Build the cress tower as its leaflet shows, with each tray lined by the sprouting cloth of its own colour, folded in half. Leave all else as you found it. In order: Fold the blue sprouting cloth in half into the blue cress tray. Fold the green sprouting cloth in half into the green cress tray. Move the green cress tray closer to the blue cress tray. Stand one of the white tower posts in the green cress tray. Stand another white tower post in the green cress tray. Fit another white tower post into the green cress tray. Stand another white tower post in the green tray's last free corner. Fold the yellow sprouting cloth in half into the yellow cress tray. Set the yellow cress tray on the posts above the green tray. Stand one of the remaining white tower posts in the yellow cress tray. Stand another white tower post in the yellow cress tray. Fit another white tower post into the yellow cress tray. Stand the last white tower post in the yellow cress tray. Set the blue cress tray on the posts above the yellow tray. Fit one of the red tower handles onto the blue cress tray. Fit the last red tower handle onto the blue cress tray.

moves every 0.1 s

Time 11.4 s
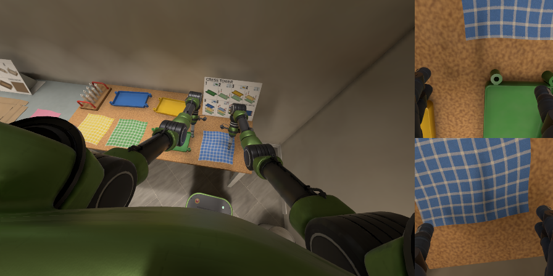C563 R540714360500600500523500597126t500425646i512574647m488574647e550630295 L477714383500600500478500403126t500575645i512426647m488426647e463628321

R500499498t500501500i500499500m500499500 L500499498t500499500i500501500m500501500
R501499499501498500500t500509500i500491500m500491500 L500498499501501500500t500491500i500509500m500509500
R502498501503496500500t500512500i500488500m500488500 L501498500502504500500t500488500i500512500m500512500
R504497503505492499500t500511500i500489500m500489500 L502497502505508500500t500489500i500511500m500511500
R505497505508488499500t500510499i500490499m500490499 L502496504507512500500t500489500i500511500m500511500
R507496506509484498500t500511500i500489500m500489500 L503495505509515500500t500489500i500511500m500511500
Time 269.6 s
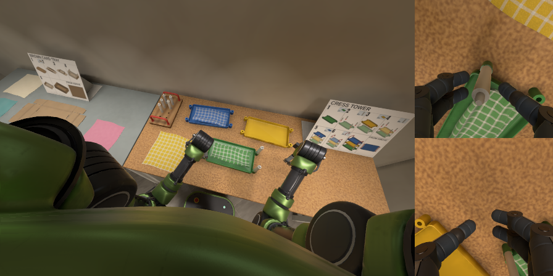C563 R610685314500600501426500433020t500481645i512518646m488518646e552659234 L491691328503599490488510599037t500527645i512474646m488473646e439659252

L499492499
L500486499
L500483499
L500485499
hold
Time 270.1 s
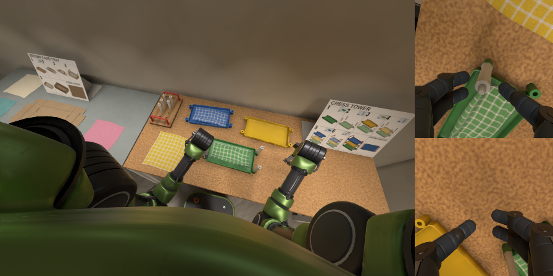C563 R610685314500600501426500433020t500481645i512518646m488518646e552659234 L491686328503599490488510599037t500527645i512474646m488473646e440659254

hold
hold
hold
L499496499
L499491500
L499485500
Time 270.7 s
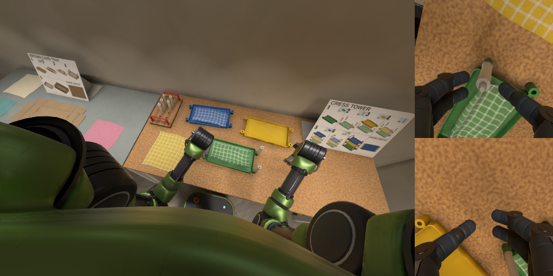C563 R610685314500600501426500433020t500481645i512518646m488518646e552659234 L491685328503599490488510599037t500527645i512474646m488473646e440659254

L499482500
L497484501500499500500
L495487504500498500500
L490491510501496500500
L484494517501495500500
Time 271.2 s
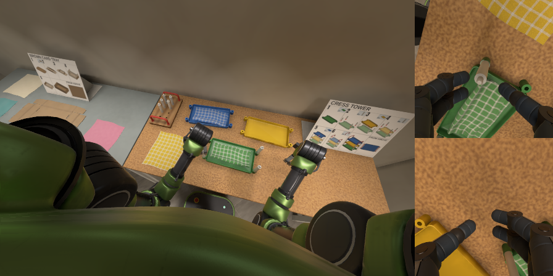C563 R610685314500600501426500433020t500481645i512518646m488518646e552659234 L489679330503599490486510598037t500527645i512474646m488473646e442659256

L476496525501494501500
L469498532500494501500
L463498540501494501500
L458498545501495501500
L455498549501495501500
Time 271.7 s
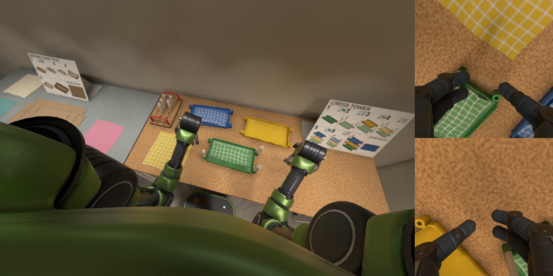C563 R610685314500600501426500433020t500481645i512518646m488518646e552659234 L476678345503600491478510597037t500527645i512474646m488473646e446659261

L453498550501495501500
L452498552501494501500
L452498551501494501500
L453499550501494501500
L455499548502494501500
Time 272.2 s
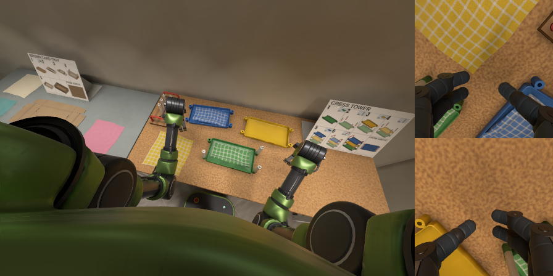C563 R610685314500600501426500433020t500481645i512518646m488518646e552659234 L457678365503600491470509595037t500527645i512474646m488473646e448658275

L457499546502494501500
L458499545501494501500
L457500546501494501500
L455500549501494501500
L453501550501495500500
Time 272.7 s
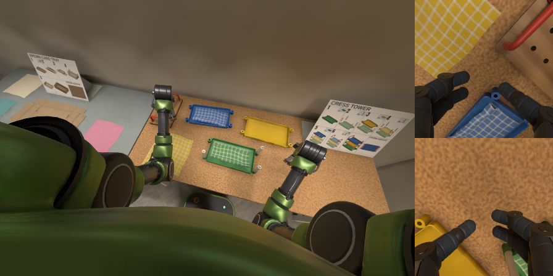C563 R610685314500600501426500433020t500481645i512518646m488518646e552659234 L440678385503600492462508592037t500527645i512474646m488473646e446654291

L453501551501495500500
L454502549501494500500
L456502548501494501500
L459503544501494501500
L463503540501494500500
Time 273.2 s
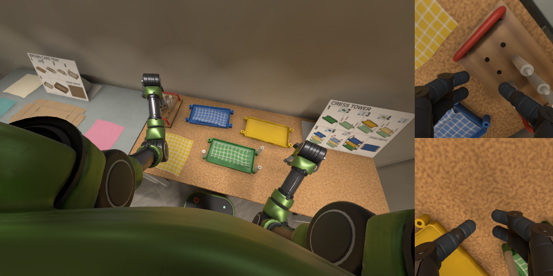C563 R610685314500600501426500433020t500481645i512518646m488518646e552659234 L422679404503600493455508589037t500527645i512474646m488473646e440645308

L468503534501494500500
L474504527501494500500
L482506519
L488509512500497501500
L493513507
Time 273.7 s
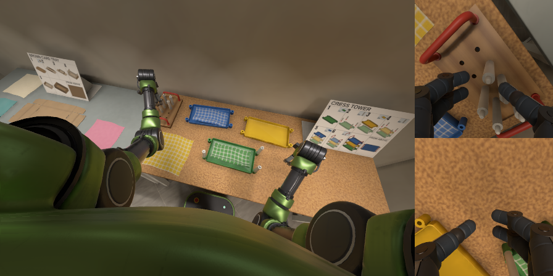C563 R610685314500600501426500433020t500481645i512518646m488518646e552659234 L413682414504600493449508586037t500527645i512474646m488473646e435638318

L496517504
L498520502501499500500
L499520500
L500518499
L500515499
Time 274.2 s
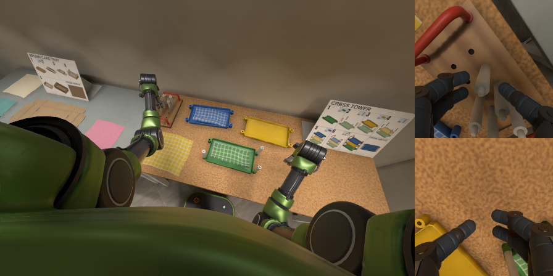C563 R610685314500600501426500433020t500481645i512518646m488518646e552659234 L412690415504600493448508585037t500527645i512474646m488473646e435637319

L500512499
L501508499
L501504499
hold
L500500498
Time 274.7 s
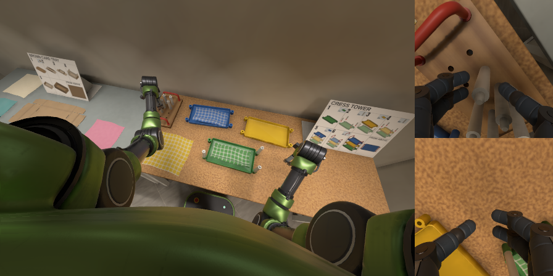C563 R610685314500600501426500433020t500481645i512518646m488518646e552659234 L412693415504600493448508585037t500527645i512474646m488473646e435638319

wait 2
L500499499
hold
Lt500496500i500503500m500504500
Lt500495500i500504500m500505500
Lt500495500i500504500
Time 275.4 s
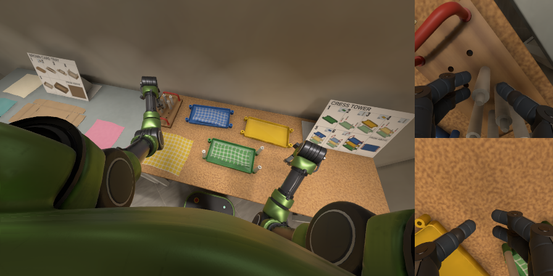C563 R610685314500600501426500433020t500481645i512518646m488518646e552659234 L412693415504600493448508585030t500524645i512476646m488477646e435638319

Lt500495500i500504500m500505500
Lt500495500i500504500m500505500
Lt500495500i500504500m500505500
Lt500495500i500504500m500505500
Lt500495500i500504500m500505500
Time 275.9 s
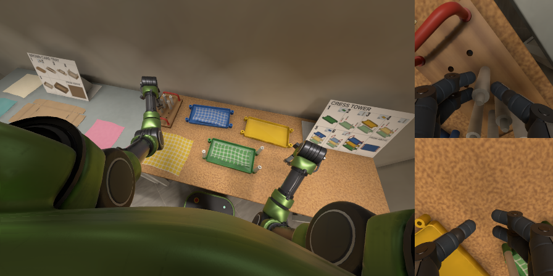C563 R610685314500600501426500433020t500481645i512518646m488518646e552659234 L412693415504600493448508585017t500517645i512482646m488483646e435638319

Lt500495500i500504500m500505500
Lt500499500i500504500m500501500
Lt500501500i500504501
Li500504501
Li500505500
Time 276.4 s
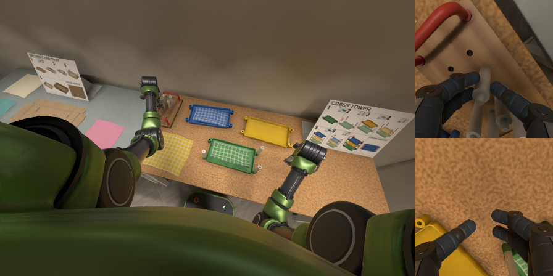C563 R610685314500600501426500433020t500481645i512518646m488518646e552659234 L412693415504600493448508585014t500516646i512487647m488484647e435638319

Li500506500
Lt500498499i500502499
Lt500488495i500508496m500508497
Lt500481492i500512494m500514495
Lt500479490i500515493m500516494
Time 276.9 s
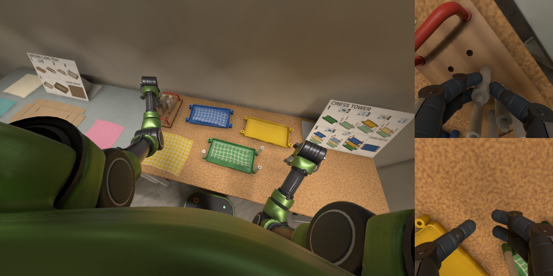C563 R610685314500600501426500433020t500481645i512518646m488518646e552659234 L412693415504600493448508585009t500514645i512490646m488485646e435638319

Lt500478489i500517492m500518492
hold
Lt500480490m500519492
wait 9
L501498499
L501497499
hold
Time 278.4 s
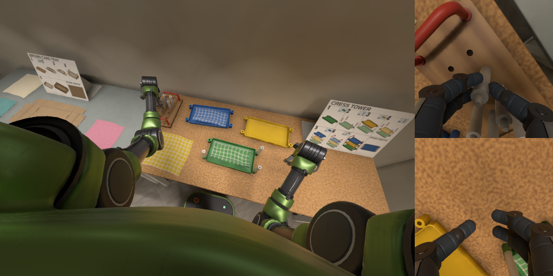C563 R610685314500600501426500433020t500481645i512518646m488518646e552659234 L412693415504600493448508585008t500513644i512490646m488485646e435638319

hold
hold
L500496499
L500494499
L500491499
L500491499
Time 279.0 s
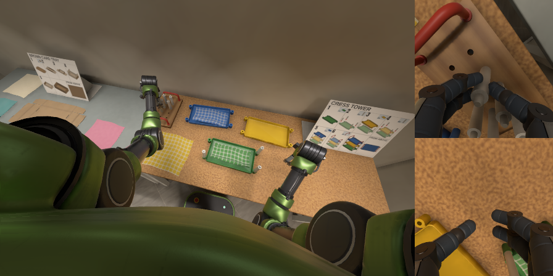C563 R610685314500600501426500433020t500481645i512518646m488518646e552659234 L412692415504600493448508585008t500513644i512490646m488485646e435638319

L500490498
L501490498
L501490498
L501490499
L500490499
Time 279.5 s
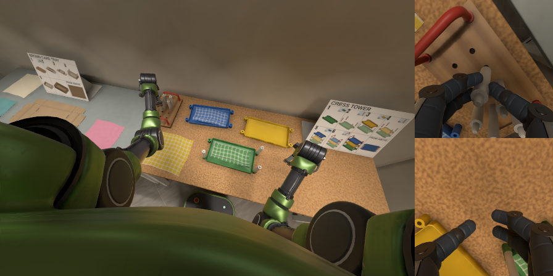C563 R610685314500600501426500433020t500481645i512518646m488518646e552659234 L412688415504600493448508585008t500513644i512490646m488485646e435638319

L500488499
L501485499
L502480498500501500500t500481491m500520491
L504475497
L506471496i500511495m500521490
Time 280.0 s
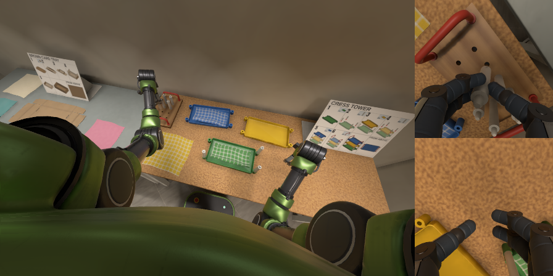C563 R610685314500600501426500433020t500481645i512518646m488518646e552659234 L413683415504600493449508586006t500513644i512494645m488485646e435637319

L508470495
L510472495500501500500
L511479494
L513485493500502500500
L517491490499503500500
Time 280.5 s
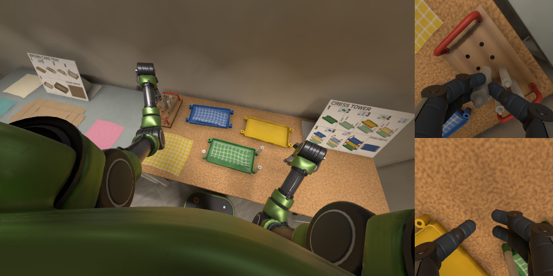C563 R610685314500600501426500433020t500481645i512518646m488518646e552659234 L416672413504600494450507586006t500513644i512494645m488485646e436638319

L522494488500505500500
L528496484500505500500
L532497481500505500500
L537497478500505500500
L540497476500505500500i500510496m500522489
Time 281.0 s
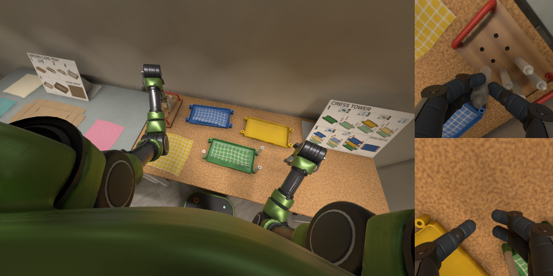C563 R610685314500600501426500433020t500481645i512518646m488518646e552659234 L427670407503600493456507589006t500513644i512494645m488485646e441642314

L543498473499506499500
L545498472499505499500
L545498471499505500500
L546498471500505500500
L544499471500506500500
